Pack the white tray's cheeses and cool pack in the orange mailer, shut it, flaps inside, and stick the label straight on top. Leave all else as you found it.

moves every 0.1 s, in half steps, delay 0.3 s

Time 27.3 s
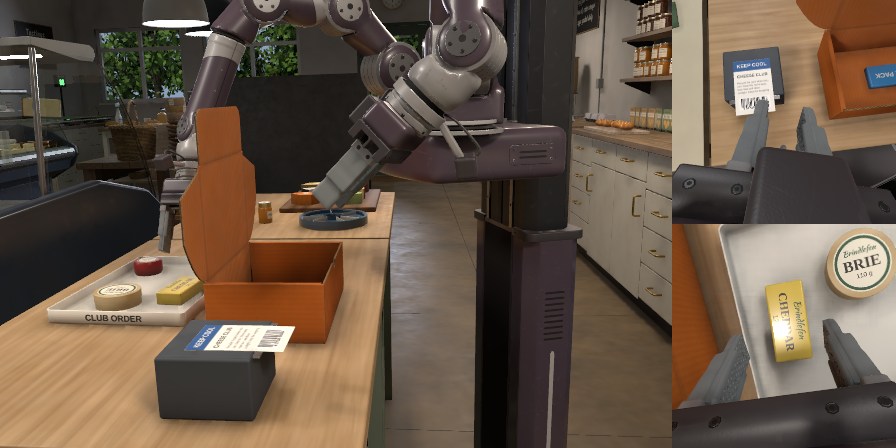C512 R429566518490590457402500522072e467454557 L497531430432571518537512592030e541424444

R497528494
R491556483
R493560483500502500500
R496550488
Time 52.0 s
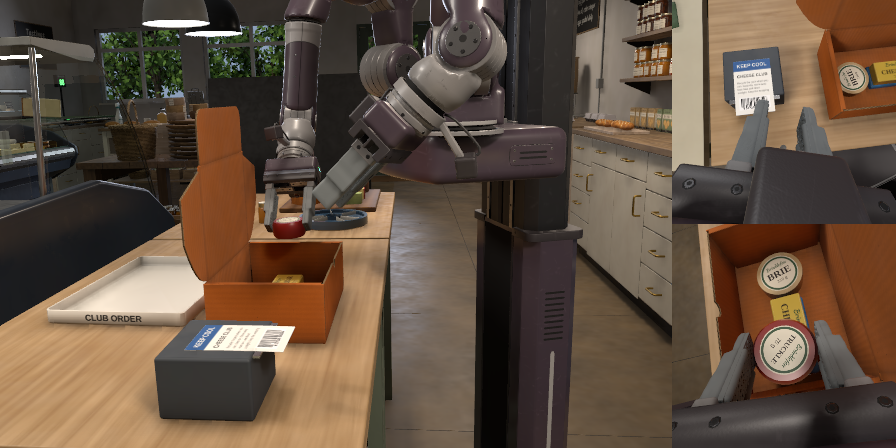C512 R477554506492574433401503515057e497445558 L497531430432571518537512592030e540424443

R493502400
R497500438
hold
R500496500
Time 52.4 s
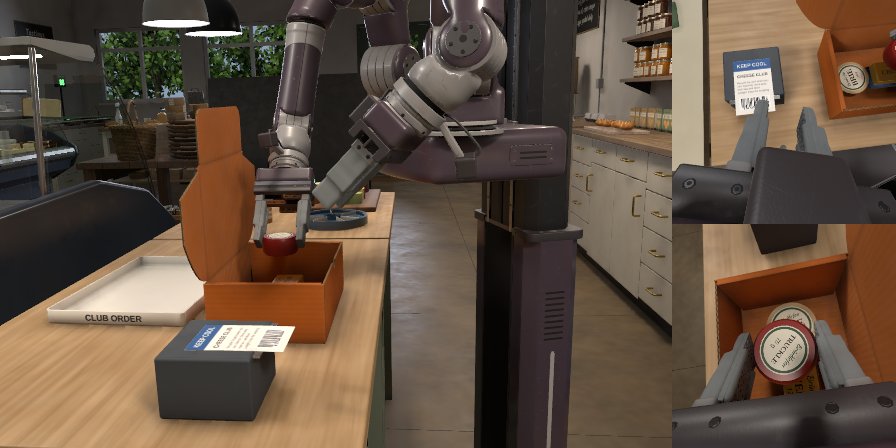C512 R476555482491573432401500512057e499450545 L497531430432571518537512592030e540424443

hold
hold
hold
hold
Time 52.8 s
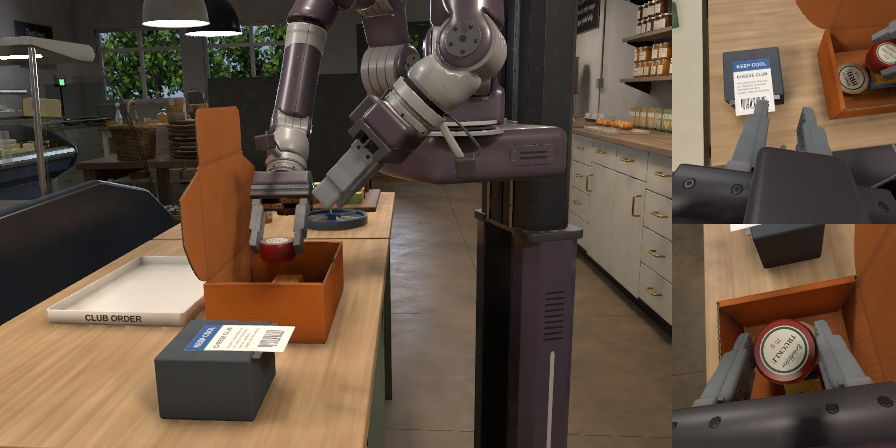C512 R475556477491572431401500512057e499452541 L497531430432571518537512592030e540424443

R500500502
hold
R500498502
hold
